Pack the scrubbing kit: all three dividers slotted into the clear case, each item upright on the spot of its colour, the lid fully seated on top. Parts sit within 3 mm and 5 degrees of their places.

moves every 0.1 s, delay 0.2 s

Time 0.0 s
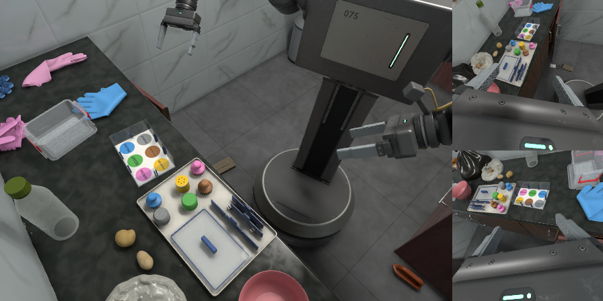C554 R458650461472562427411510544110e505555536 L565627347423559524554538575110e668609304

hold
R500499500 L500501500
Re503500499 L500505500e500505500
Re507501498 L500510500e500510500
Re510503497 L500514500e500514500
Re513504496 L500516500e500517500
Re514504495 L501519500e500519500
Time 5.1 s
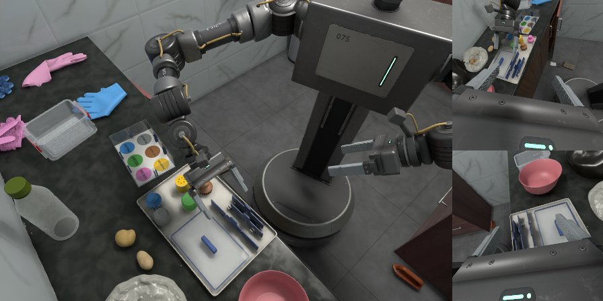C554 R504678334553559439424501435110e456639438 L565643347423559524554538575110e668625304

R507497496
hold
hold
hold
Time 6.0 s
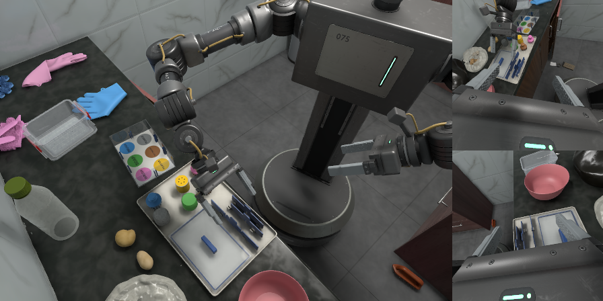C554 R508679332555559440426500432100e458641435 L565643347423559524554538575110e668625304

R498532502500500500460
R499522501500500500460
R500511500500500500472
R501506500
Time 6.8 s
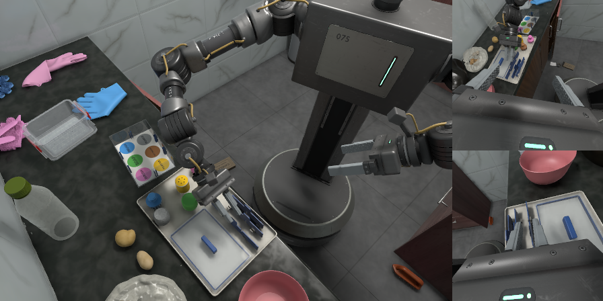C554 R507694333555559440426500432022e459647436 L565643347423559524554538575110e668625304

R504509496500501500500
R503514497
R501515499
R500513500
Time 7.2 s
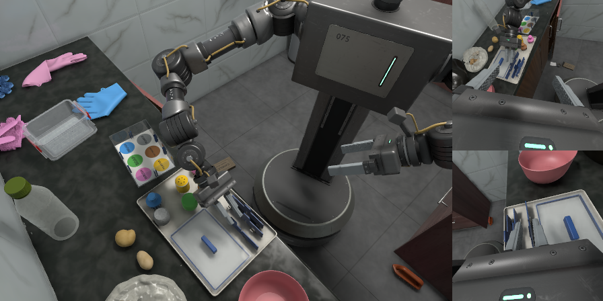C554 R508697332554559440426500433022e460649435 L565643347423559524554538575110e668625304

R501510500
R500505500
hold
hold
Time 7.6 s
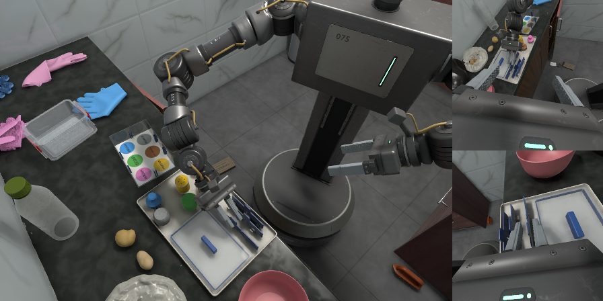C554 R508701332554559440426500433022e461651435 L565643347423559524554538575110e668625304

R500499500500500500478
hold
hold
hold
hold
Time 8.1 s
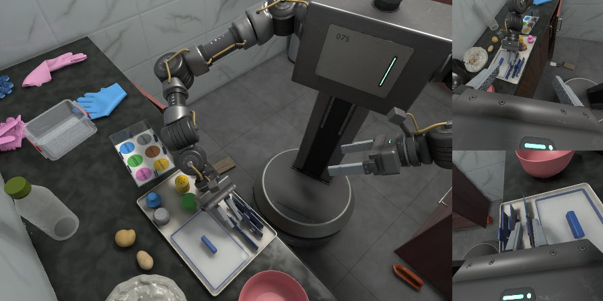C554 R507701332554559440426500433007e461651435 L565643347423559524554538575110e668625304

hold
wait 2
R500492500
R500483500
R500471500
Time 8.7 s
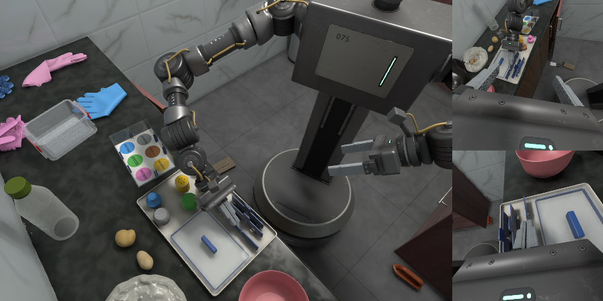C554 R508700332554559440426500433001e461651435 L565643347423559525554538575110e668625304

R499463501
R494455506
R486456512
R473468522500501500500
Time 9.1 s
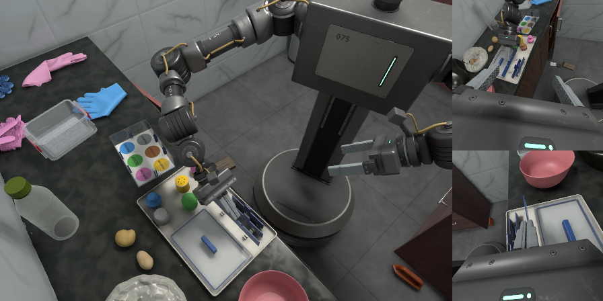C554 R507687332554559440426500433001e458644436 L565643347423559525554538575110e668625304

R462485530500502500500
R456496535500502500500
R455499536500502500500
R455499536500502500500
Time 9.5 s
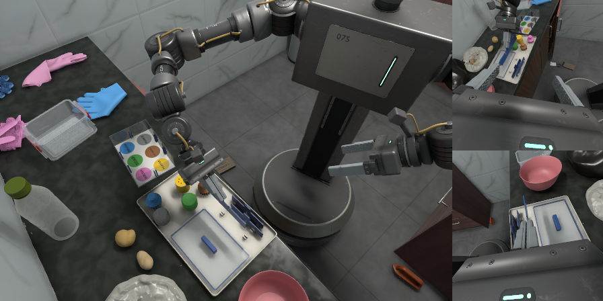C554 R494678343552559439424500435001e454638448 L565643347423559525554538575110e668625304

R455499536500503500500
R455499536
R456500536500502500500
R455499536500502500500
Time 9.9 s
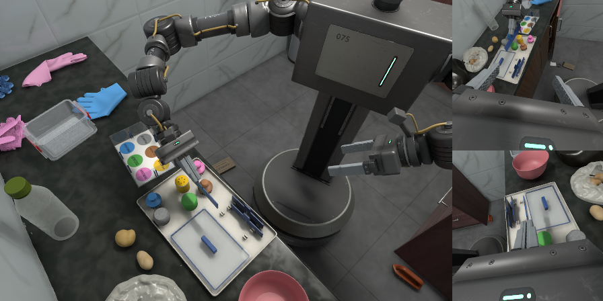C554 R477678357550559437422500437001e451635464 L565643347423559525554538575110e668625304

R455500536500502500500
R455499536500502500500
R456499536501503500500
R455499536
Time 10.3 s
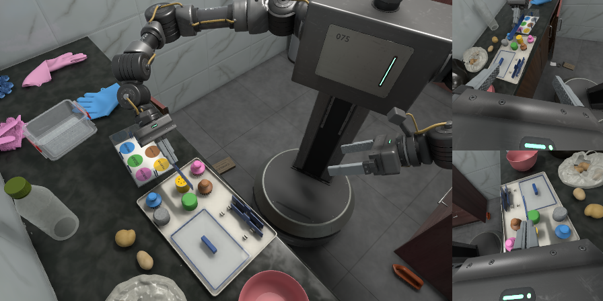C554 R459678372549559435420499439001e451631476 L565643347423559525554538575110e668625304

R456499535500502500500
R455499535500502500500
R457501534500502500500
R465508528500502500500
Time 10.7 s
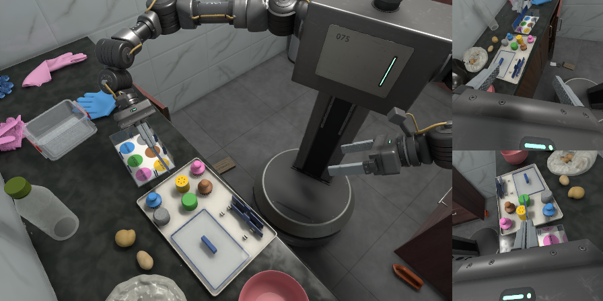C554 R442677387547559434418500442001e452628481 L565643347423559524554538575110e668625304

R476516520
R488519510
R495515503
R500509499
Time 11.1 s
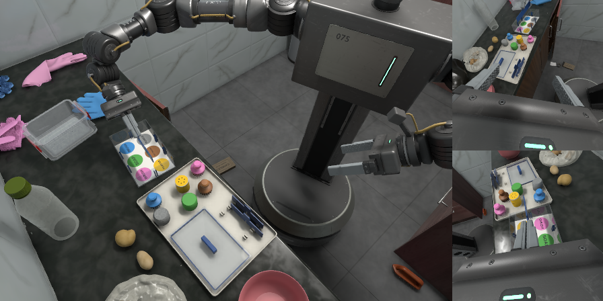C554 R431682396546559433417500444001e452627479 L565643347423559524554538575110e668625304

R501505500
R500502501501501501500
hold
hold
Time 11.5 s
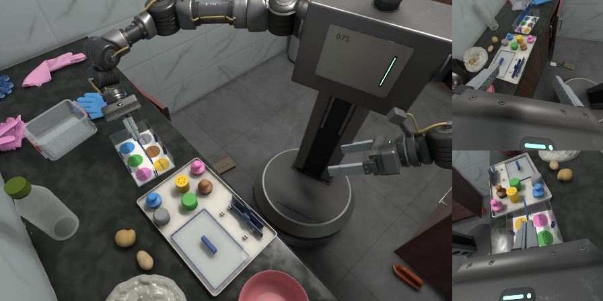C554 R431685396545559433417500444001e452628479 L565643347423559524554538575110e668625304

hold
R500502499
R499505499500499499500
R499509499
R499511499
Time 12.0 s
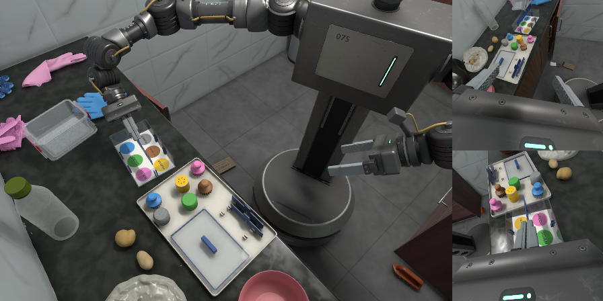C554 R431686396545559433417500444001e451629478 L565643347423559524554538575110e668625304

R501511500
R501511500
R500512501
R500513500
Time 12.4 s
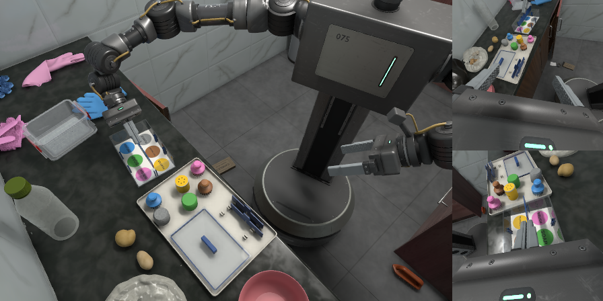C554 R431690395546559433418500443001e451630477 L565643347423559524554538575110e668625304

R500513500
R500513500
R500512500
R500513500
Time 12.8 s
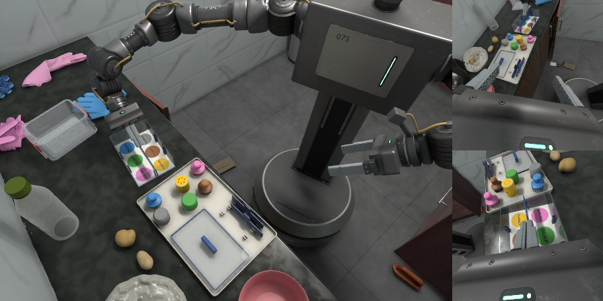C554 R431694395546559433418500443001e452632476 L565643347423559524554538575110e668625304

R500513500
R500513500
R500512500
R500511500
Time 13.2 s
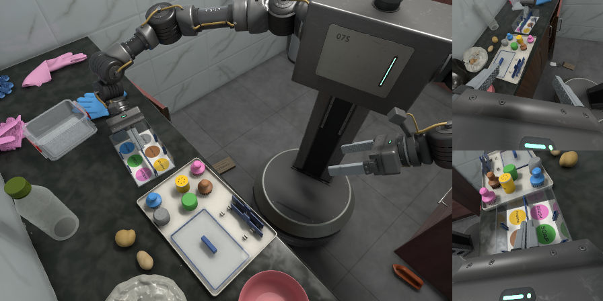C554 R431699395546559433417500444001e452634475 L565643347423559524554538575110e668625304

R500508500
R500505500
R500504500
hold
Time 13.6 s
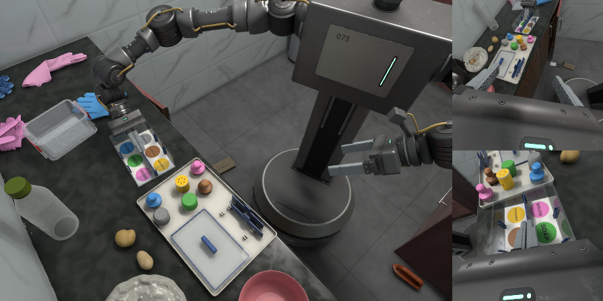C554 R431701395546559433417500444001e452636474 L565643347423559524554538575110e668625304

hold
R500503500501500500522
R500502500
R500501500
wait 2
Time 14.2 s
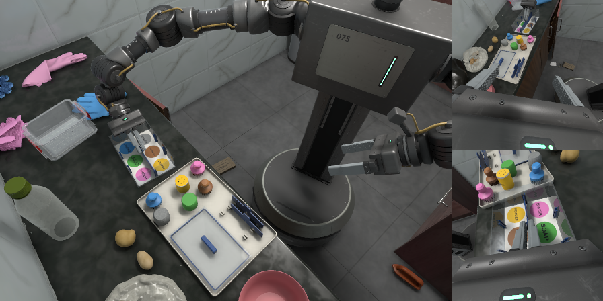C554 R431702395546559434417501444020e452636474 L565643347423559524554538575110e668625304

hold
hold
hold
hold
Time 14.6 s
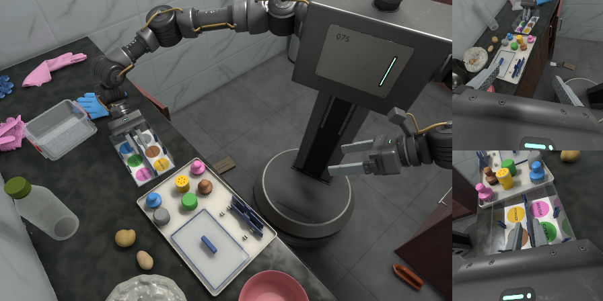C554 R431701395546559434417500444023e452635474 L565643347423559524554538575110e668625304

hold
R500482500
R501465499499500500487
R509456494
R522462487500499500500
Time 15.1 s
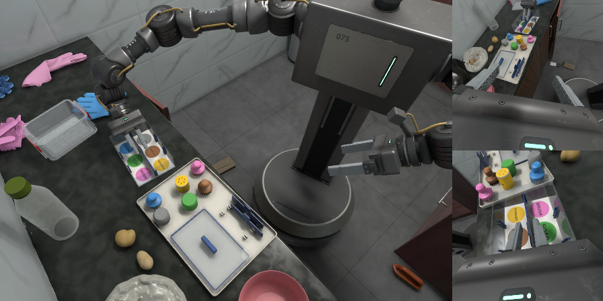C554 R430698395546559434417500444023e452633476 L565643347423559525554538575110e668625304

R534477478500498500500
R543490471500498500500
R548499468500498500500
R550500467500497499500
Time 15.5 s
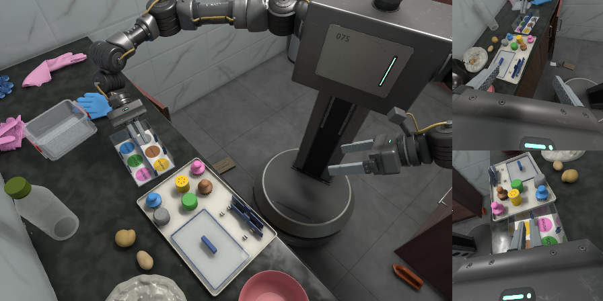C554 R440685389546559434418500442010e452631481 L565643347423559525554538575110e668625304

R549500468
R550500467499497500500e500507486
R549499468499498500500
R549499468500497500500
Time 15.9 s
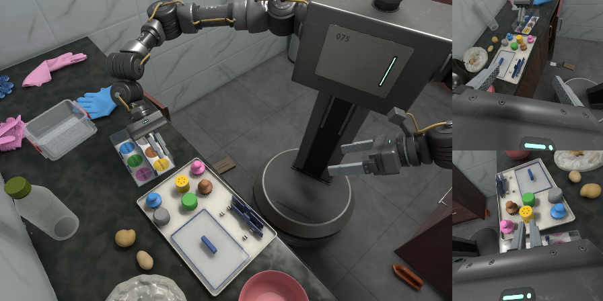C554 R459685376549559436420501440010e452634477 L565643347423559524554538575110e668625304

R549499467500497500500
R549500467
R550500467500498500500
R549500468500498500500
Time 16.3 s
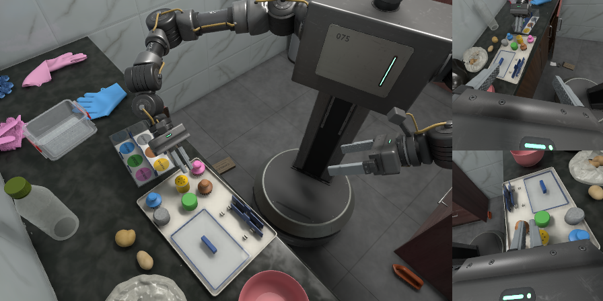C554 R478685363551559438422500437010e452638467 L565643347423559524554538575110e668625304

R549499468500497500500
R549499468499497500500
R549499468499497500500
R548501468500498500500
